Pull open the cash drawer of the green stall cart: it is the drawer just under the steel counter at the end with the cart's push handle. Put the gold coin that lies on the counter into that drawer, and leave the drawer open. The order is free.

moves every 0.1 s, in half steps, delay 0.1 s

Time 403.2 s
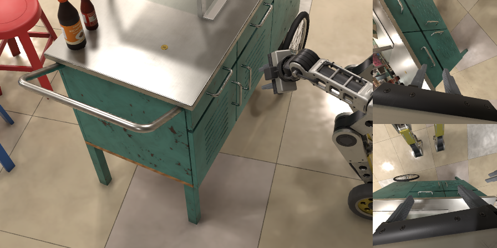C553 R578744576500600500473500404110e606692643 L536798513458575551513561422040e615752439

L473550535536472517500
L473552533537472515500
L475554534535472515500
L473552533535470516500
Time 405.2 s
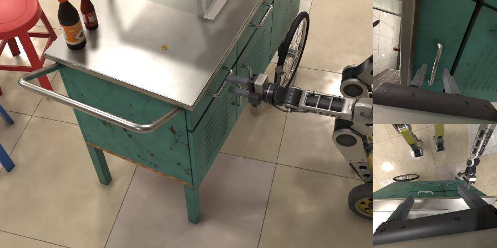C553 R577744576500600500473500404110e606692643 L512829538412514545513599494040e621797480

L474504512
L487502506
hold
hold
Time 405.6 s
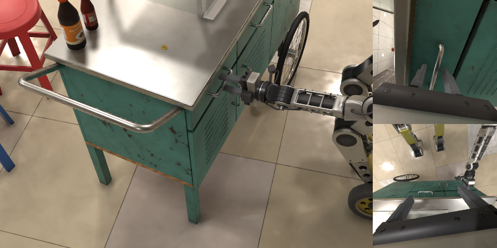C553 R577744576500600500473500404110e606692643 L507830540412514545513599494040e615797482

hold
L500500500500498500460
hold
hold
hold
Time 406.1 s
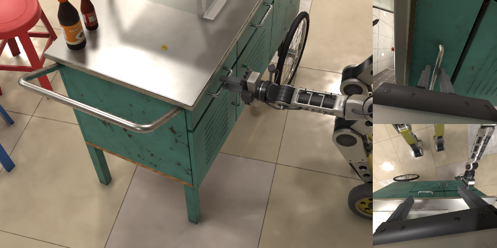C553 R578744576500600500473500404110e606692643 L508830541411514544513599494009e616798483

hold
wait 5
L511498493
L526498486
L545498475
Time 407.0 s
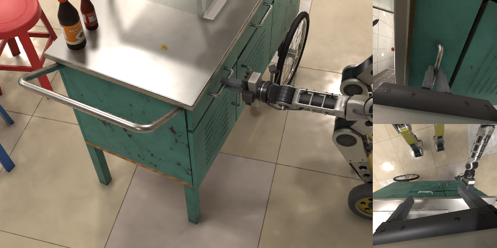C553 R577744576500600500473500404110e606692643 L509830540411514544513599494010e617798483

L560498468
L573498460
L584498455
L586498454
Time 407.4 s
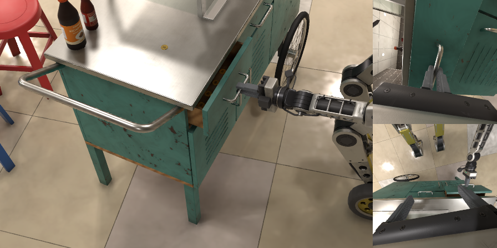C553 R577744576500600500473500404110e606692643 L520830534412514544513599494010e628797476

L586498454
L586498454
L588498455
L588498455
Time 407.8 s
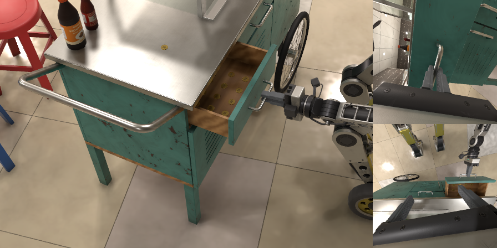C553 R577744576500600500473500404110e606692643 L542830523412514544513599494010e642790465

L586498456
L573498462
L557498471
L539498480
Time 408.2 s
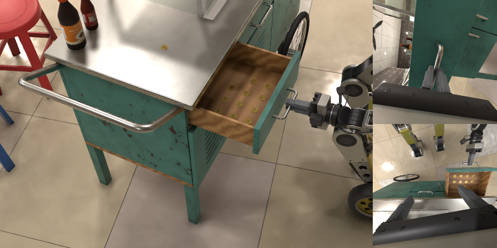C553 R577744576500600500473500404110e606692643 L558830515412514544513599494010e652780456

L526498486
L515498493
hold
hold
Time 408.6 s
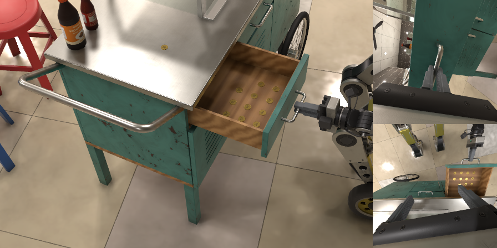C553 R577744576500600500473500404110e606692643 L563830512412514544513599494010e655776453

hold
L500498500500500500534
hold
hold
L502502501500500500500
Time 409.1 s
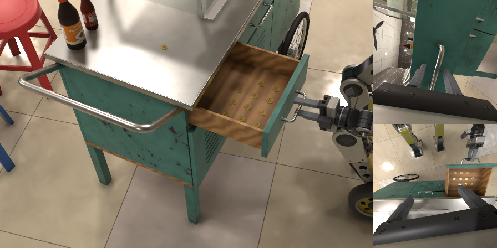C553 R578744576500600500473500404110e606692643 L563830512412514544512599494044e655776453

L510500495
L524498487
L533490478
L531476473497500501500
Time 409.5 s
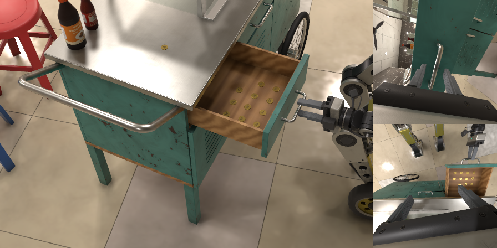C553 R578744576500600500473500404110e606692643 L567829511412514544512599494044e656774452

L518466472489504502500
L504464476474508501500
L495464479465512503500
L488462481462514506500
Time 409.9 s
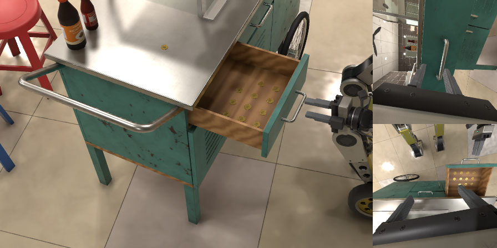C553 R577744576500600500473500404110e606692643 L570822505413519546511597480044e659764447

L483460481460512505500
L479458482460512505500
L474456482463512504500
L469458485463512504500
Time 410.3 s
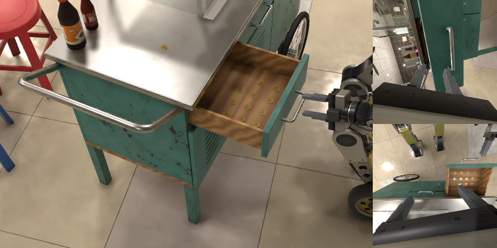C553 R578744576500600500473500404110e606692643 L566813501417530547504588452044e662756444

L465460490462512506500
L460462494460514505500
L444462503465512503500
L424464518476508502500
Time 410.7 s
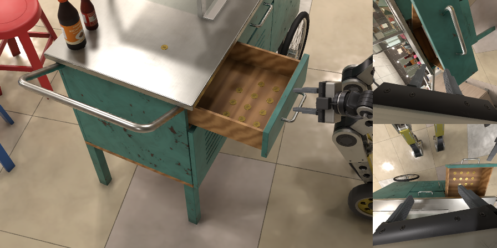C553 R578744576500600500473500404110e606692643 L558805499421541545496570429044e663757445

L409470529482504502500
L404478538485504501500
L404482545487504500500
L405486547489504500500
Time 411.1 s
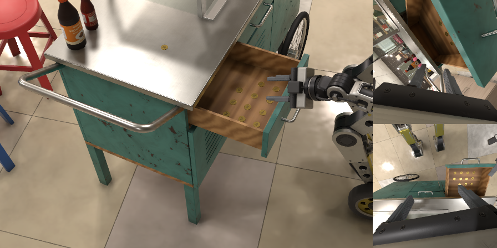C553 R578744576500600500473500404110e606692643 L538799506422546542492560420044e648773449

L405488547489504502500
L405488547487504502500
L407488552487504502500
L410488555485506501500
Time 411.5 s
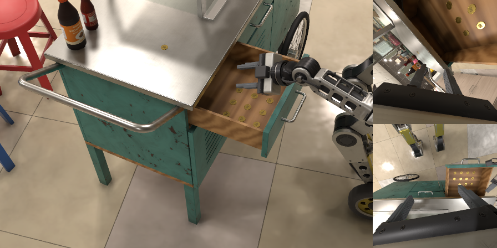C553 R578744576500600500473500404110e606692643 L517796516422549540490552415044e623780454

L413492560483508500500
L414494563478508501500
L417496566476508502500
L420496571473510503500
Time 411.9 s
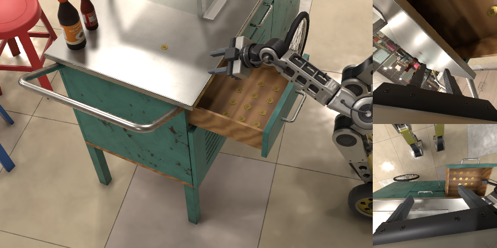C553 R578744576500600500473500404110e606692643 L500794527424553537486541410044e600782467

L421496574473510503500
L422496572474508501500
L423498573474508501500
L423498575473510503500
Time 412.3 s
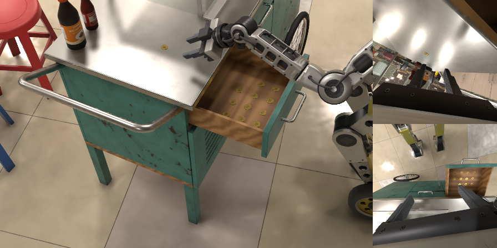C553 R577744576500600500473500404110e606692643 L482792541425558530479523405044e582778485

L427498568476510502500
L440498557480508502500
L455500543484506503500
L467502533489504502500
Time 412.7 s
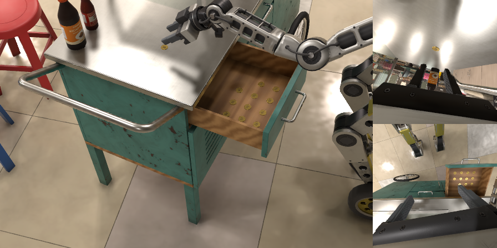C553 R577744576500600500473500404110e606692643 L467791555426562525473506404044e569766505

L480504521
hold
L499504502500500500500
hold
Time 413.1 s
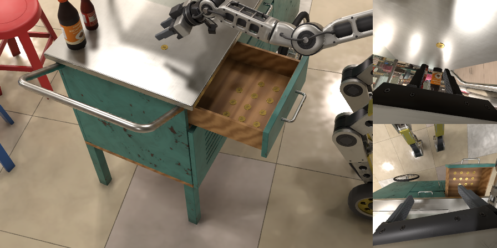C553 R578744576500600500473500404110e606692643 L462791560426563523471500404044e566760513

hold
L501534498
L501564496
L501566496
L498544499
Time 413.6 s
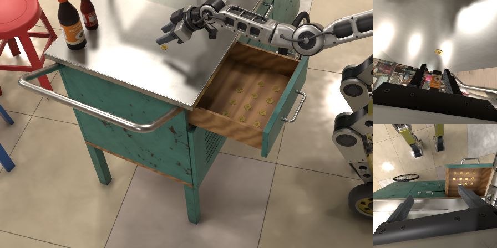C553 R578744576500600500473500404110e606692643 L462798559426563522471500404044e567762515

L500522500
hold
hold
hold
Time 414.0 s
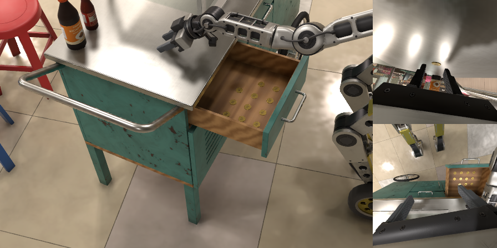C553 R578744576500600500473500404110e606692643 L462803559425563523471500404044e568763516

L498504499
L498508499
L499510502
L499510502
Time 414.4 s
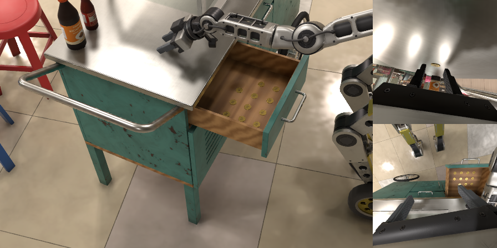C553 R578744576500600500473500404110e606692643 L461804559426563523471500404044e568763517

L500508500
L500510500
L500500500
hold
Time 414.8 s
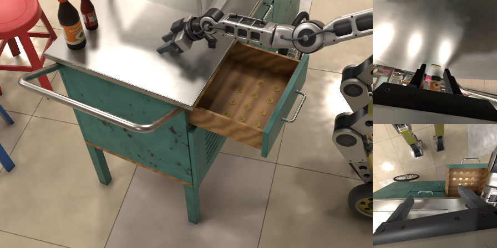C553 R578744576500600500473500404110e606692643 L461805559425562523471500404044e568762518

hold
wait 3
L504502499
hold
L504502499
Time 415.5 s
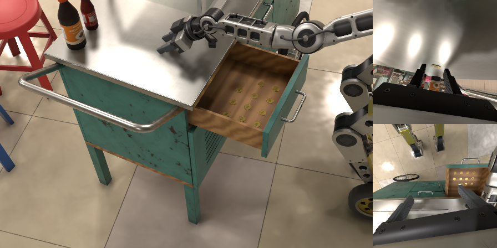C553 R578744576500600500473500404110e606692643 L461805559425563523471500404044e568763517

L503502499
hold
hold
L500502500500500500460
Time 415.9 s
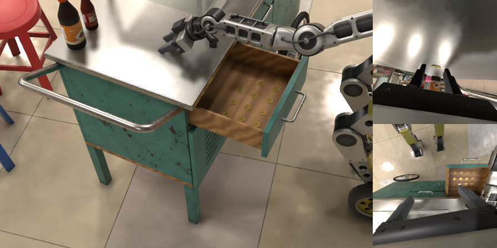C553 R578744576500600500473500404110e606692643 L462805559425563523471500404044e568764516

L500502500500500500460
L500502500500500500465
hold
hold
hold
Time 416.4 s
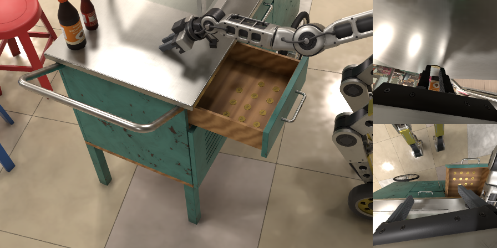C553 R578744576500600500473500404110e606692643 L462805559425562522471500404021e568764516

L505484498
L513466494
L533450484499500497500
L558452474499500496500
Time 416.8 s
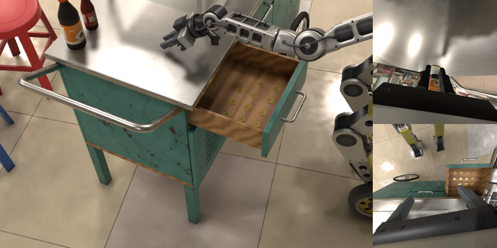C553 R577744576500600500473500404110e606692643 L463802558425563522471500404021e569765513

L576472465498500493500
L588496461497500490500
L592508460496500488500
L593512459496500488500
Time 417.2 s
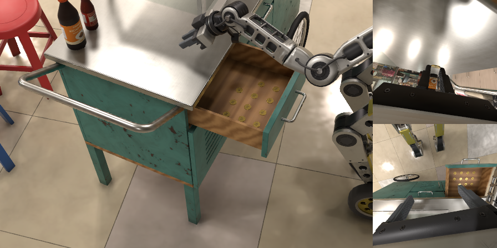C553 R577744576500600500473500404110e606692643 L482796551429567521472500404021e575774498

L595514459498500489500e540520429
L592514460498500489500
L583512463498502489500
L570508470497502490500
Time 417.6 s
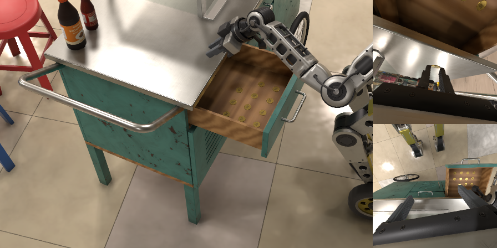C553 R578744576500600500473500404110e606692643 L502798542435573520471500404021e584779483

L555508475496500492500
L543506481
L525504490
L508502496501500498500
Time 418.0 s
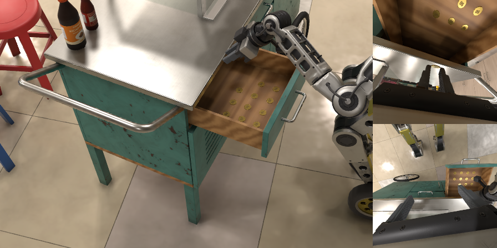C553 R578744576500600500473500404110e606692643 L512800538438576518471500404021e590780474

L500500500
hold
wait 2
L499502502
hold
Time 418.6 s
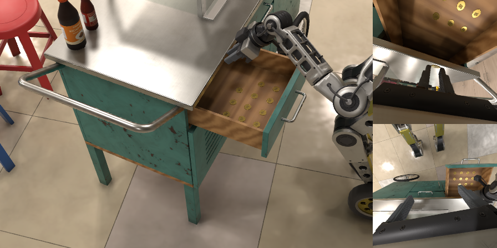C553 R578744576500600500473500404110e606692643 L513800537438577519471500404021e590780474

hold
hold
L499522502
L497546503
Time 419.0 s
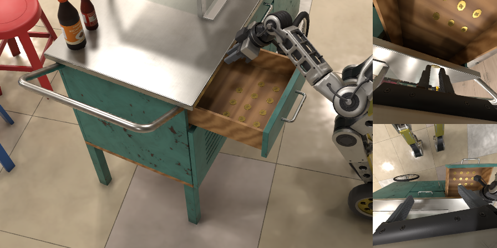C553 R578744576500600500473500404110e606692643 L513800537438577519471500404021e590780474

L492568504
L492580504
L494588504
L495588502
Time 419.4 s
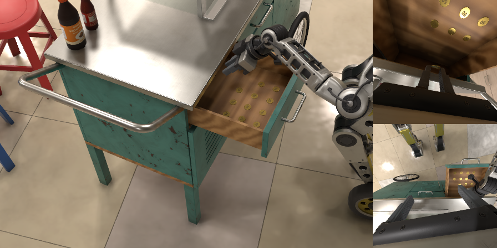C553 R578744576500600500473500404110e606692643 L512813538439577519471500404021e594784476

L496586501
L500584500
L502570501
L502552501
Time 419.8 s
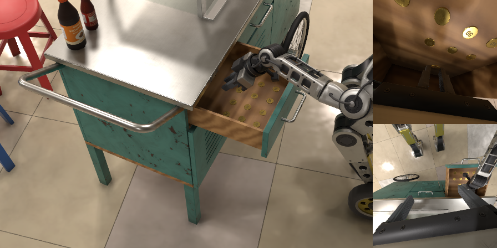C553 R578744576500600500473500404110e606692643 L511834539439577519471500404021e597788479

L500534500
L500522500
L500510500
hold
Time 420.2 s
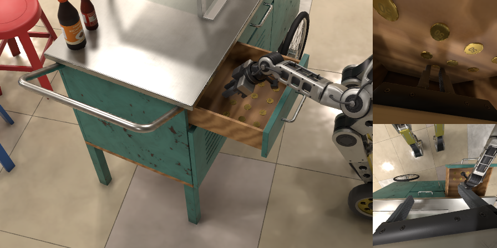C553 R578744576500600500473500404110e606692643 L511841539438576519471500404021e599790482

hold
L500500500500500500514
hold
hold
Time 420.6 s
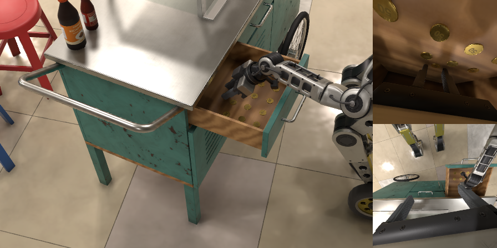C553 R578744576500600500473500404110e606692643 L511841539438576519471500404035e599790482

hold
L500494500
L500482500
L500464500
L500446500e487484483
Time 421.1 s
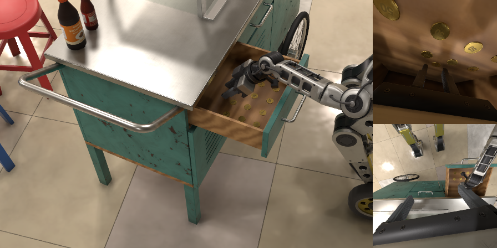C553 R577744576500600500473500404110e606692643 L511839539438576519471500404035e599790481

L498428499
L498414499
L500408500
L500404500
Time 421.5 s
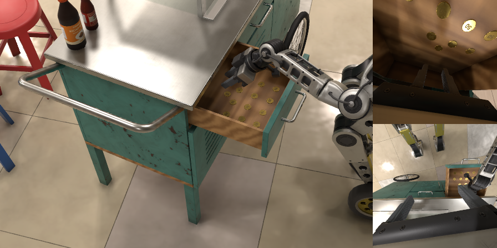C553 R577744576500600500473500404110e606692643 L511825539438576519471500404035e596786477

L500406500
L498406499
L500416500
L500430500
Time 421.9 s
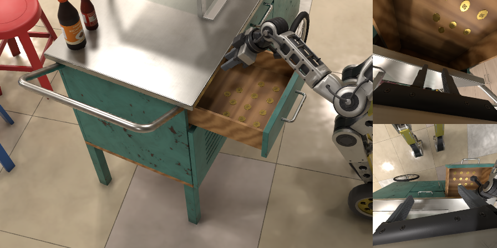C553 R578744576500600500473500404110e606692643 L511807539438576519471500404035e591781476

L498454499
L497480501
hold
hold
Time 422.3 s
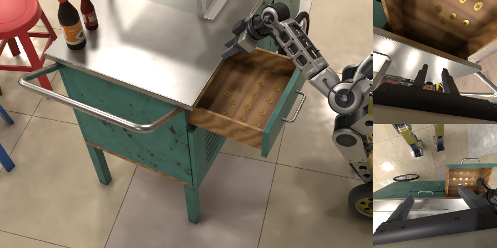C553 R578744576500600500473500404110e606692643 L511794538438576519471500404035e587778476

hold
hold
hold
hold
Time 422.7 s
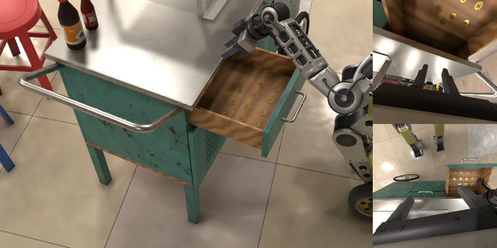C553 R578744576500600500473500404110e606692643 L511794539438576519471500404035e587778476

hold
hold
hold
hold
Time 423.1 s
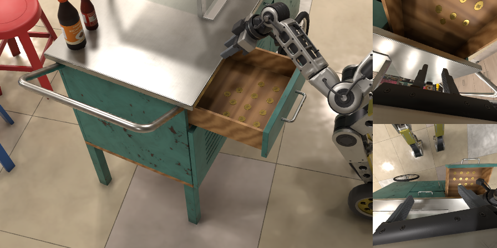C553 R578744576500600500473500404110e606692643 L511794539438576519471500404035e587778476

done
